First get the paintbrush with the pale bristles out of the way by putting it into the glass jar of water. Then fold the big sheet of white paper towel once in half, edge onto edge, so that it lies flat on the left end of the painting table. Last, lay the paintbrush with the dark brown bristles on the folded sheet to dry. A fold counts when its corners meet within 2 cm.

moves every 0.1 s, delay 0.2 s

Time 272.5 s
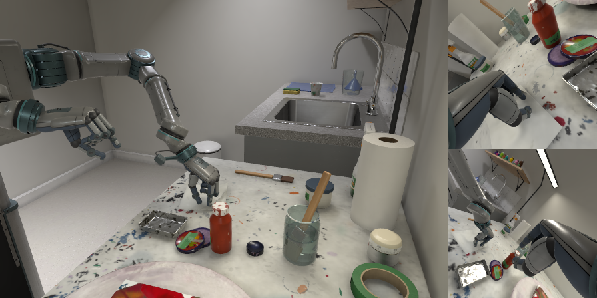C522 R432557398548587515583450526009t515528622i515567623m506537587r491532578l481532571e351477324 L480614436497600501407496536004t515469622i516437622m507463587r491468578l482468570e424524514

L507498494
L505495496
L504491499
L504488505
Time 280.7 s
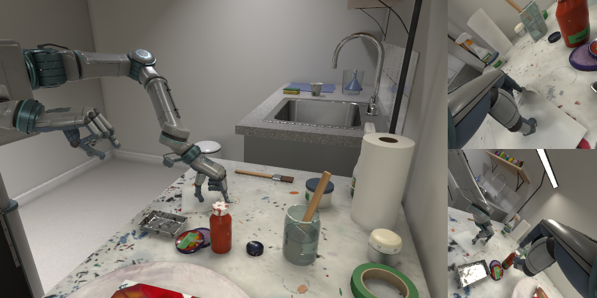C522 R432557398548587515583450526009t515528622i515567623m506537587r491532578l481532571e351478324 L487614440505600499402506521039t515493622i515414623m507464586r491468578l482468570e425524514

L504501499t500504500r500500502
Lt500505500
hold
hold
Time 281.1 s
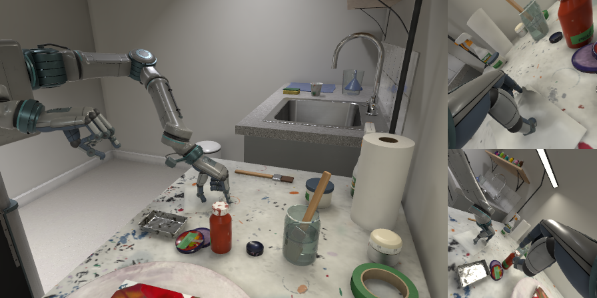C522 R432557398548587515583450526009t515528622i515567623m506537587r491532578l481532571e351478324 L489614440505600499402506521039t515493622i515413623m507464586r491469578l482468570e425524513

hold
L499500500t501506500i500497500
L500499500t501507500
L502496500
L503493500
L504489499t500498500
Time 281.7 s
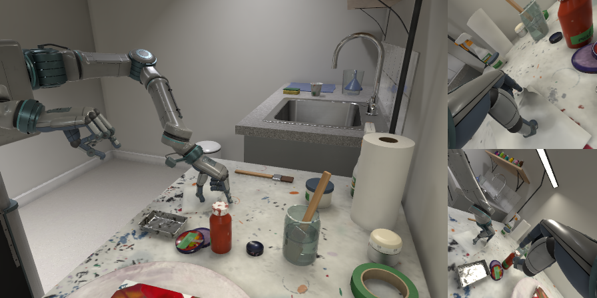C522 R432557398548587515583450526009t515528622i515567623m506537587r491532578l481532571e351478324 L489614440505600499403506522047t515498622i516410622m507463586r491469578l482468570e425524513

L505486499
L505482503
L505481508t500498500
L506484516500500501500
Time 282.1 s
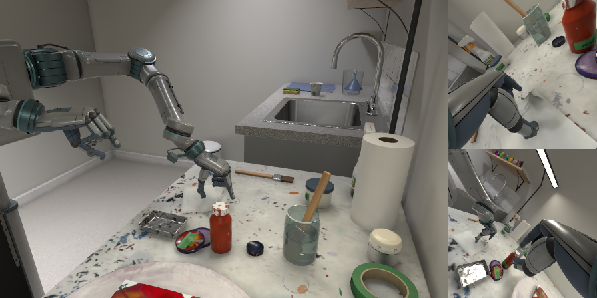C522 R432557398548587515583450526009t515528622i515567623m506537587r491532578l481532571e351478324 L491610439506600499402506521047t515498622i516409622m507463586r491469578l482468570e425523514

L508487525
L510490532500501502500
L511493537501501502500
L511494539501501502500
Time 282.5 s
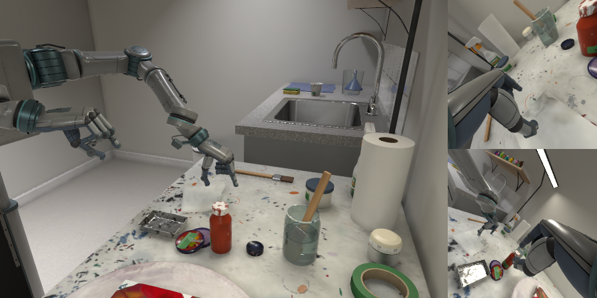C522 R432557398548587515583450526009t515528622i515567623m506537587r491532578l481532571e351478324 L494602448505600499402505522045t515496622i516409622m507463586r491469578l482468570e418522521

L511494538
L510495535500500501500
L509495530500500501500
L507496522501500501500
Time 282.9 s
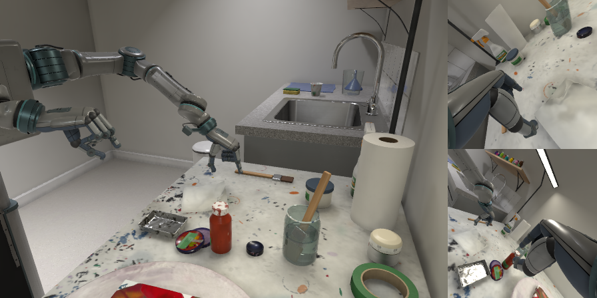C522 R432557398548587515583450526009t515528622i515567623m506537587r491532578l481532571e351478324 L498599463502600500403502523045t515496622i516409622m507463586r491469578l482468570e413522525

L504498514501500501500
L502499506
hold
L500500500
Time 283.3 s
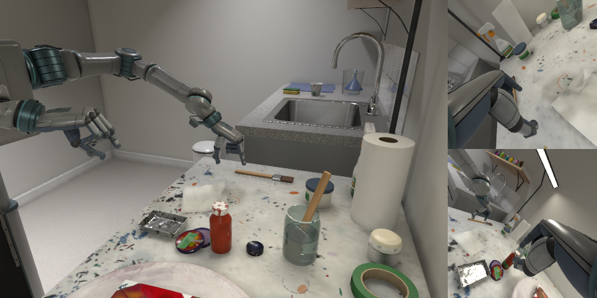C522 R432557398548587515583450526009t515528622i515567623m506537587r491532578l481532571e351478324 L501598473500600500403500523045t515496622i516409622m507463586r491469578l482468570e409523528

hold
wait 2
L498501496500500501500
L494501490500500502500
L489501480501500503500
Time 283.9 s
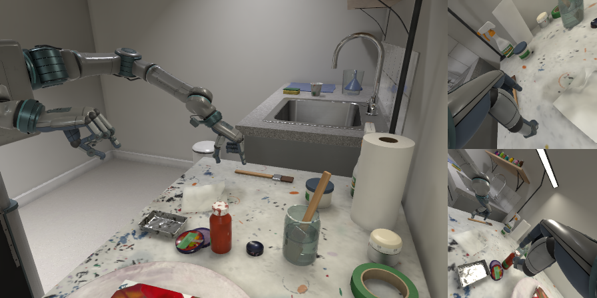C522 R432557398548587515583450526009t515528622i515567623m506537587r491532578l481532571e351478324 L501598473500600500403500523045t515496622i516409622m507463586r491469578l482468570e409523528

L484502472501499505500
L480503467501499506500
L479503463501499507500
L479503463502499507500
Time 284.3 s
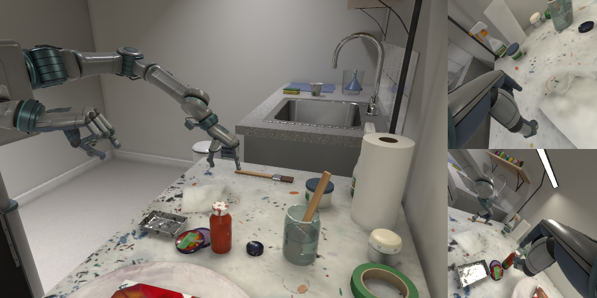C522 R432557398548587515583450526009t515528622i515567623m506537587r491532578l481532571e351478324 L495599464494600501403494522045t515496622i516409622m507463586r491469578l482468570e412522526

L479504463502499507500
L483506466501499506500e519498483
L488508469501500505500e519500482
L495510475500500503500
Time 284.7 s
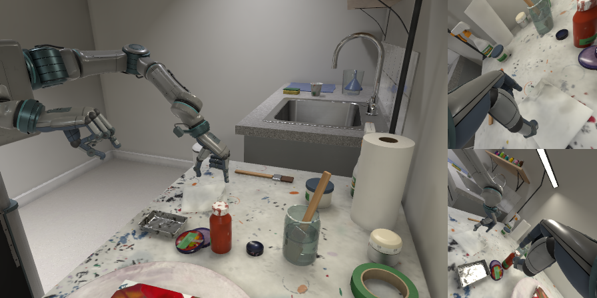C522 R432557398548587515583450526009t515528622i515567623m506537587r491532578l481532571e351478324 L486600448484599504403484520045t515496622i516409622m507463586r491469578l482468570e419520520

L500511481500500502500
L501512489
L501510494
L502508497
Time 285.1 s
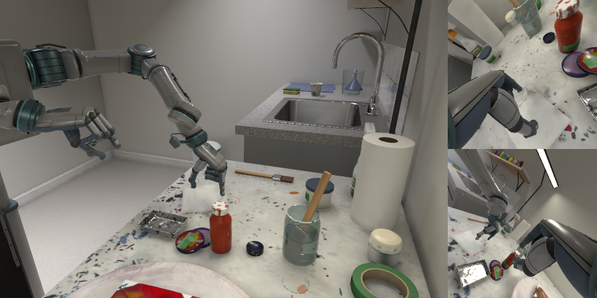C522 R432557398548587515583450526009t515528622i515567623m506537587r491532578l481532571e351477324 L484605438480598504404479520045t515496622i516409622m507463586r491469578l482468570e426520512

L503507499
L502507499
L502506498
L503505498
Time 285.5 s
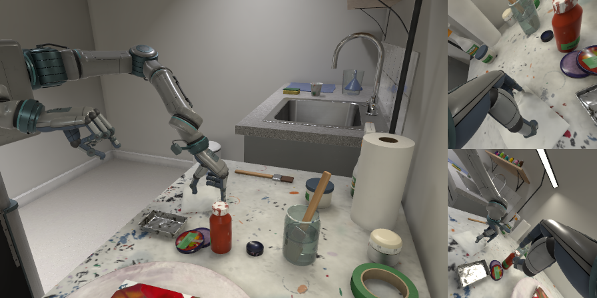C522 R432557398548587515583450526009t515528622i515567623m506537587r491532578l481532571e351478324 L484608436480598504404479520045t515496622i516409622m507463586r491469578l482468570e429520509

L502505498
L501504499
L501502500
hold
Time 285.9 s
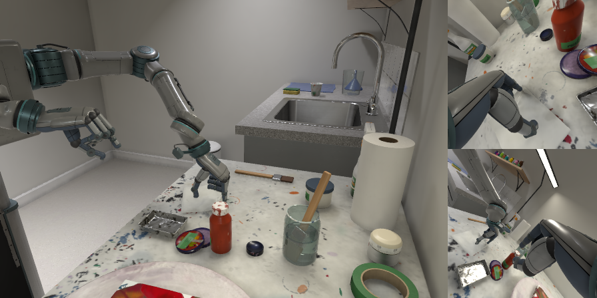C522 R432557398548587515583450526009t515528622i515567623m506537587r491532578l481532571e351478324 L485611435480598504404479520045t515496622i516409622m507463586r491469578l482468570e430521507

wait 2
L500501500
L500502500
L500503500
hold
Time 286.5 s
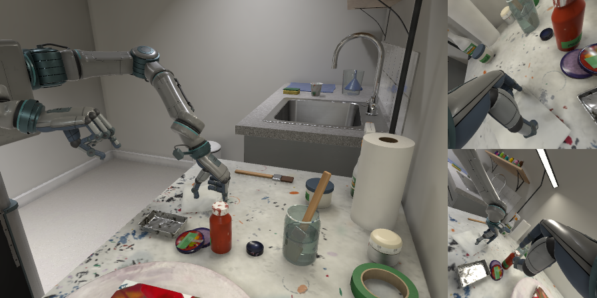C522 R432557398548587515583450526009t515528622i515567623m506537587r491532578l481532571e351478324 L485611435480598504404479520045t515496622i516409622m507463586r491469578l482468570e430521507

L500502500
L500502500
L500502500
hold
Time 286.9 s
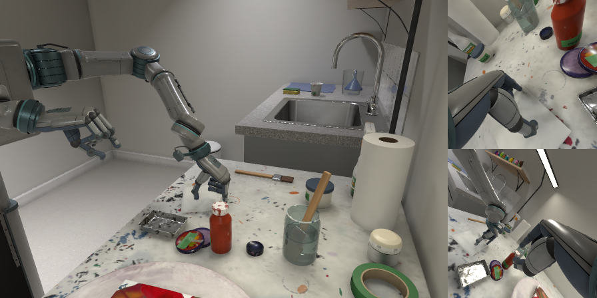C522 R432557398548587515583450526009t515528622i515567623m506537587r491532578l481532571e351478324 L485612435480598504404479520045t515496622i516409622m507463586r491469578l482468570e430521507

hold
hold
L500498500
L500496500
L500492500
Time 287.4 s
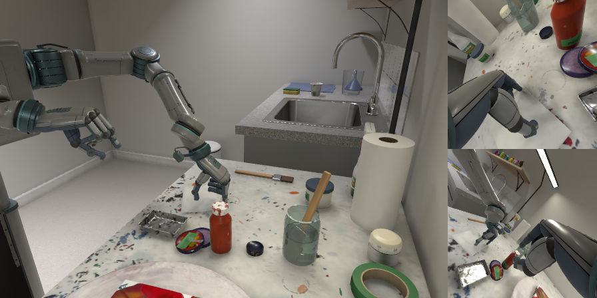C522 R432557398548587515583450526009t515528622i515567623m506537587r491532578l481532571e351478324 L485613435480598504404479520045t515496622i516409622m507463586r491469578l482468570e430522507

L500488500
L501485503
L502484507
L506484516500500499500
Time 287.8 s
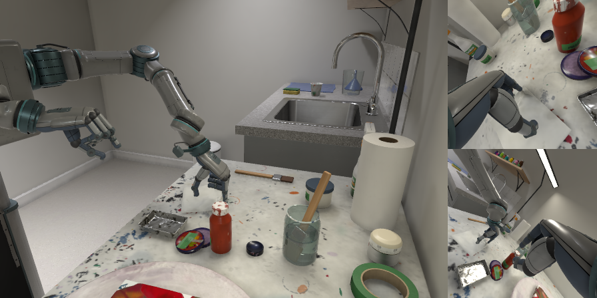C522 R432557398548587515583450526009t515528622i515567623m506537587r491532578l481532571e351478324 L485609436480598504404479520045t515496622i516409622m507463586r491469578l482468570e430521508

L510484525499500498500
L513488533499501496500
L516491539499501494500
L517494543498501493500
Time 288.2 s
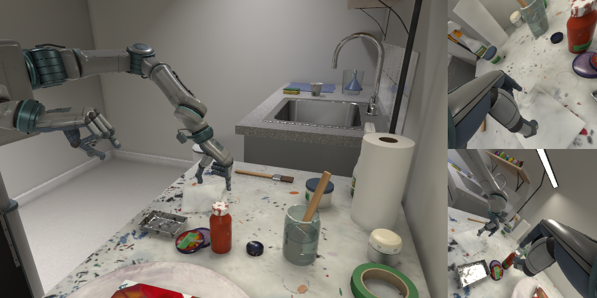C522 R432557398548587515583450526009t515528622i515567623m506537587r491532578l481532571e351478324 L489602444482598503404482520045t515496622i516409622m507463586r491469578l482468570e425519513

L517495544498501492500
L517496543499501492500
L515496537499501493500
L511497527499501495500
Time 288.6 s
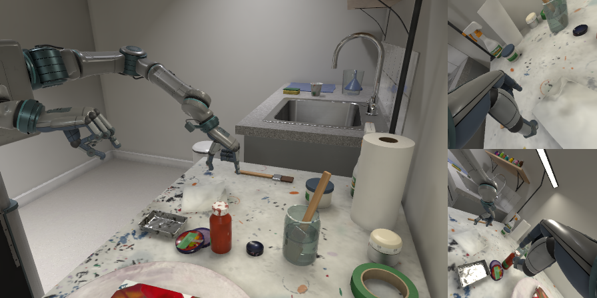C522 R432557398548587515583450526009t515528622i515567623m506537587r491532578l481532571e351478324 L497599463493600501403493522045t515496622i516409622m507463586r491469578l482468570e415521523

L508498517
L504499507500500499500
hold
hold
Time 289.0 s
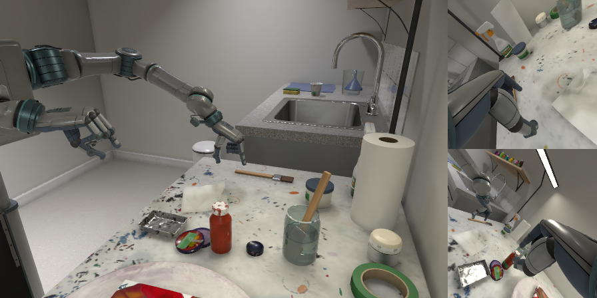C522 R432557398548587515583450526009t515528622i515567623m506537587r491532578l481532571e351478324 L502598473499600500403499524045t515496622i516409622m507463586r491469578l482468570e410523527

hold
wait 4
L499501498500497500500t500496500i500505501
L499501496500493500500
L498501493500487500500t500496500i500505501
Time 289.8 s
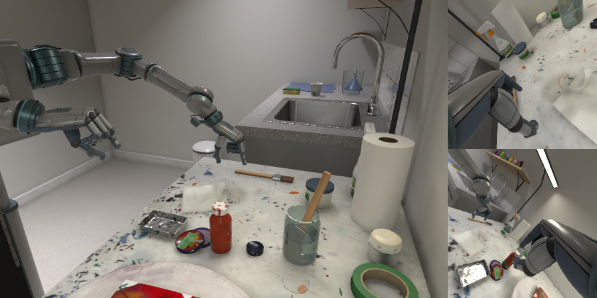C522 R432557398548587515583450526009t515528622i515567623m506537587r491532578l481532571e351478324 L502598473500600500403500524045t515496622i516409622m507463586r491469578l482468570e410523527

L497502491500482500500i500504500
L496502488500478500500t500498500
L496502487500475500500t500502500
L496503487500474500500t500496500i500506501m500501499r500500498l501500500
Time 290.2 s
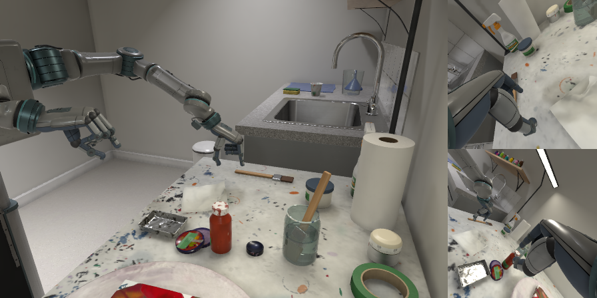C522 R432557398548587515583450526009t515528622i515567623m506537587r491532578l481532571e351478324 L501598470500600500400500505038t515492622i516415623m507463586r491469578l482468570e412522526

L496503487500474500500t499497500i499500500m499500500r500500499l500499501e521498481
L496502486500474500500t500497500m500500501e522498479
L496502486501474500500t500499500m500500501e523497476
L495503486501474501500e523495473
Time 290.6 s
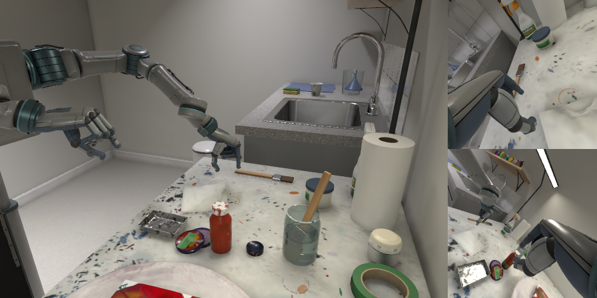C522 R432557398548587515583450526009t515528622i515567623m506537587r491532578l481532571e351478324 L499599465500600499405500467033t515489622i515420623m506464586r491469578l482468570e420521519

L496503487500474501500i500499500e521498473
L496503487500474500500
L496503487500474500500
L496502487500474500500
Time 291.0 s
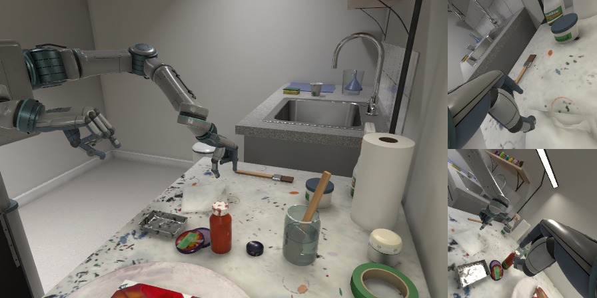C522 R432557398548587515583450526009t515528622i515567623m506537587r491532578l481532571e351477324 L497600459500600499425499433033t515488622i515417623m506464587r491469578l482468570e429519508

L496502487501474500500
L496502486501474501500
L496503487500475501500
L496503487500475500500
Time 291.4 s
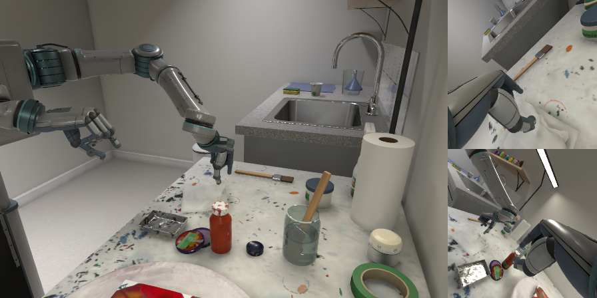C522 R432557398548587515583450526009t515528622i515567623m506537587r491532578l481532571e351477324 L495602453501600500458500409033t515488622i515417623m506464587r491469578l482468570e436519495

L496503488500475500500
L497504488500478500500
L498506490500482500500
L498509493500489500500
